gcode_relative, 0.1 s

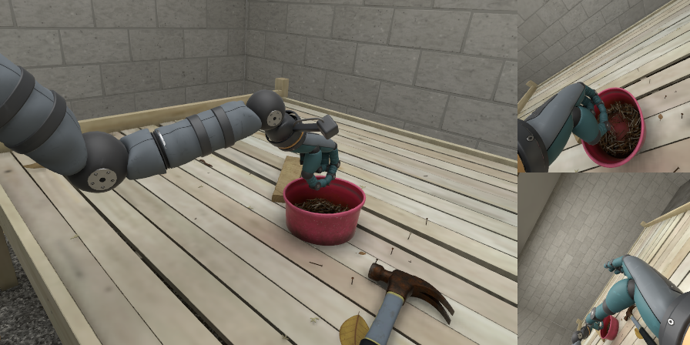R 532 -70 827, -6 98 17, 100 5 5, 96, tips 15 -12 123, 21 106 124, 4 106 125, -13 107 122, -28 104 102. L 526 514 546, 25 4 -97, -64 -75 -19, 0, tips 18 -40 106, 20 -51 107, 6 -45 63, -10 -43 56, -22 -42 51. Camera 395 -113 858, 0 91 -42, 100 2 5

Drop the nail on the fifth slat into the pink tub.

T2 G91 G1 X0.5 Y1.9 Z-0.4 A-0.2 B0.3 C0.2 S0.0
